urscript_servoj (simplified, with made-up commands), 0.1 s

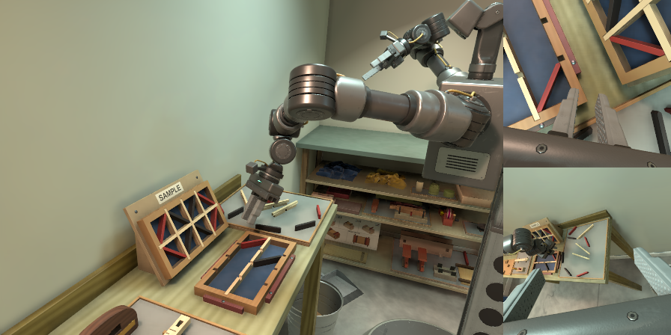R joints 127 43 -59 143 -74 11 14, 392 -108 451, 56 59 -58, 42 -80 -42, 110. L joints 108 48 -129 109 -78 -21 34, 513 484 65, 22 44 -87, 90 -44 0, 22. Torso joints 726. Camera 32 1214 509, 52 -79 -32, -83 -55 2
right: servoj([2.2186, 0.7448, -1.0297, 2.4923, -1.2859, 0.1848, 0.2446])
right: rq_move(0)
left: servoj([1.8908, 0.8349, -2.2595, 1.9024, -1.3614, -0.3744, 0.5937])
left: rq_move(204)
set_torso([0.726])

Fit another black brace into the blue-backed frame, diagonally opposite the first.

right: servoj([2.2207, 0.7443, -1.0286, 2.4911, -1.2857, 0.1869, 0.2451])
left: servoj([1.8712, 0.6383, -2.2865, 1.7080, -1.3564, -0.2283, 0.7298])
